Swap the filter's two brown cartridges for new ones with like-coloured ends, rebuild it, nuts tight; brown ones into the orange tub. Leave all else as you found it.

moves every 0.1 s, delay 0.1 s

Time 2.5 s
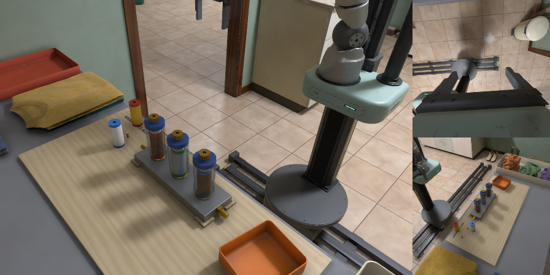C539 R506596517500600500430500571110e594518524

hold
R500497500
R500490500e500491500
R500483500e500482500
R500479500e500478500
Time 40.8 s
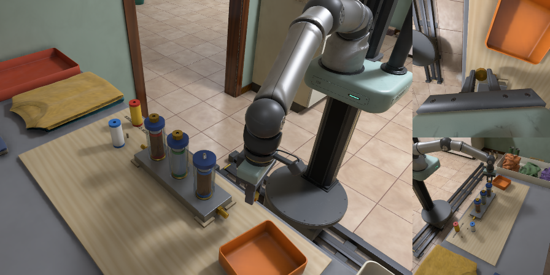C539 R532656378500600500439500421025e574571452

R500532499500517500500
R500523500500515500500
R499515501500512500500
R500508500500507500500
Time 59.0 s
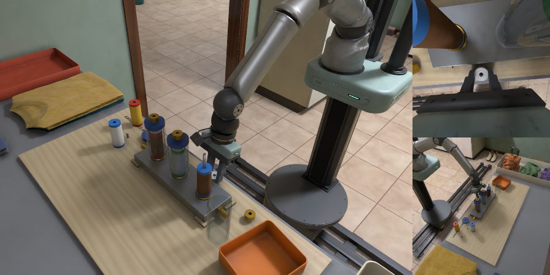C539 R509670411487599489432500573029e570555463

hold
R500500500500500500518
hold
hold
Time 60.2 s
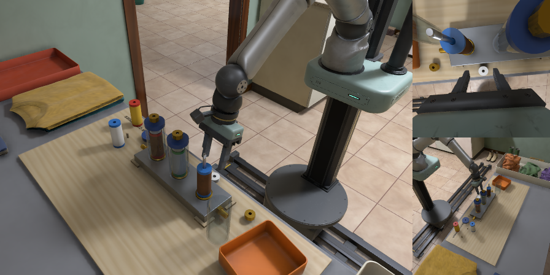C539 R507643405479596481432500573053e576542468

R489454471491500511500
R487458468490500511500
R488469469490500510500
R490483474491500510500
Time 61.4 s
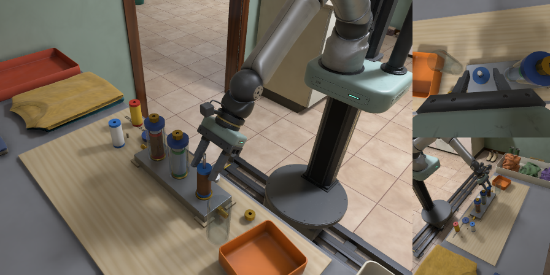C539 R501643390458582461432500574053e579543464

hold
R500500500500500500474
R500500500
hold
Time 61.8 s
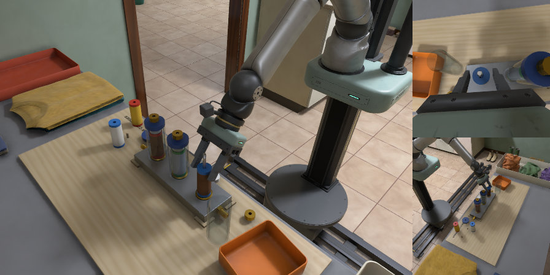C539 R501644389458582461432500574036e579544464

hold
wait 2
R500485500
R500469500
R500450500
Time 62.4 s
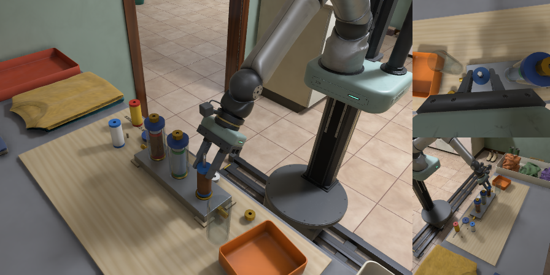C539 R501640389459583462432500574036e580541465

R501437501
R501436501
R501438501
R502441501
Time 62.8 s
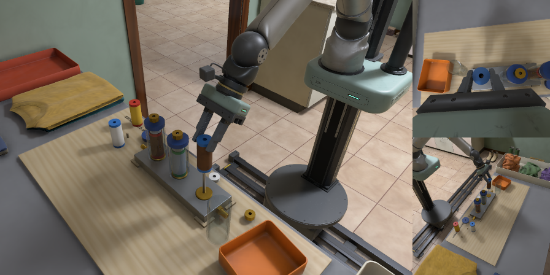C539 R501616389458582462432500574036e585532470

R503443499
R506454492
R509476484
R511501472
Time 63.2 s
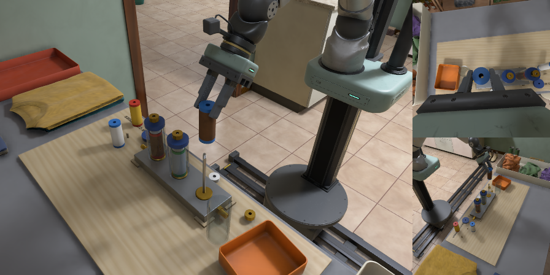C539 R503596386458582461432500573036e589528472

R515512466
R517522463
R518528463
R517532463
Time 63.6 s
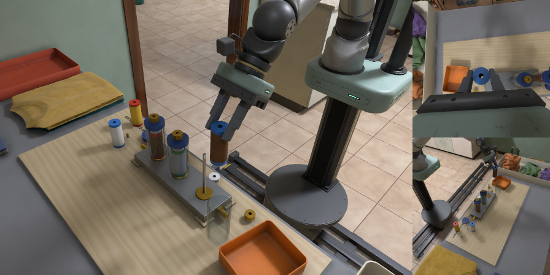C539 R510604370458582461432500574036e591537461

R517534464
R516535465
R516535465
R516536466
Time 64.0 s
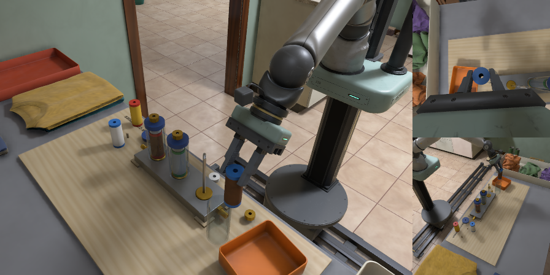C539 R518619355458582462432500574036e592552450

R515536469
R511535476
R506531485
R503518493
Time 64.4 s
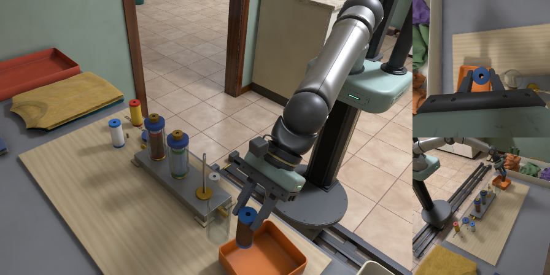C539 R523635344458582462432500574036e593568443

hold
hold
hold
R500512500
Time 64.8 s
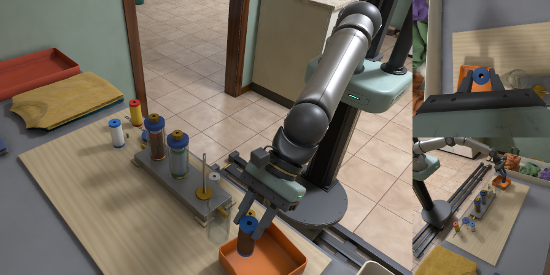C539 R523636343458582461432500574036e593569442

R500524500
R500531500
R500529501
R500522500
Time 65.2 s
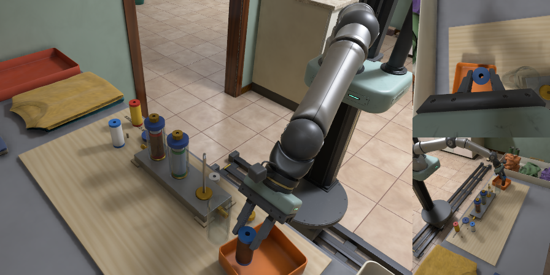C539 R523648344458582461432500574036e592574441

R500514500
R500505500
hold
hold
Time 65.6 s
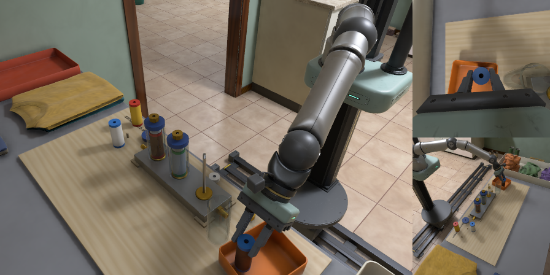C539 R523651344458582461432500574036e592577441

R500500500500500500517
hold
hold
hold
R500492500
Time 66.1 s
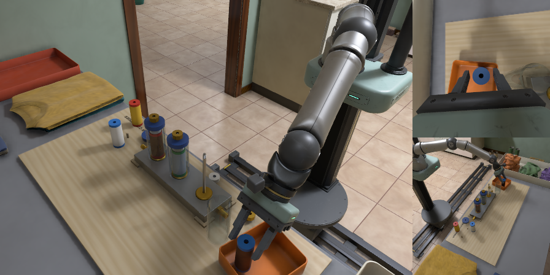C539 R523651344458582461432500574053e592577441

R500477501
R495467506
R487466515500501500500
R477472525
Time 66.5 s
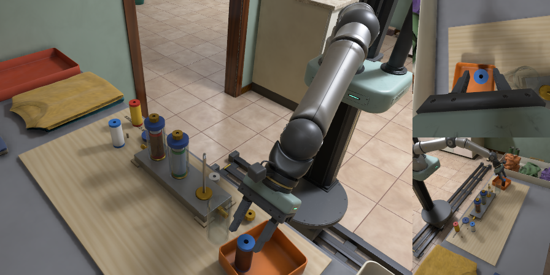C539 R521641345458582461432500574053e592568443

R470480534500501500500
R466488539
R465494541500501500500
R464497542
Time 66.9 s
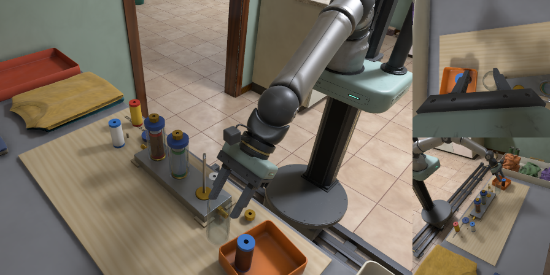C539 R508633360457582462433500575053e585556452

R464498541500501500500
R464497541
R465497541500501500500
R465498541500502500500
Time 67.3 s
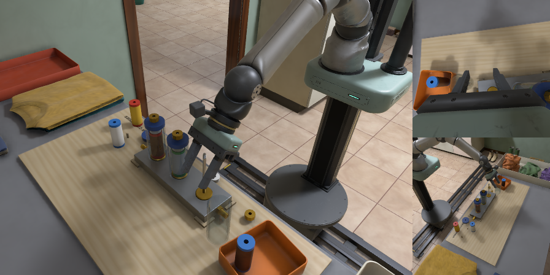C539 R492632378457582462434500575053e575550462

R464498541
R464498541
R464498542500501500500
R465498541e481501521
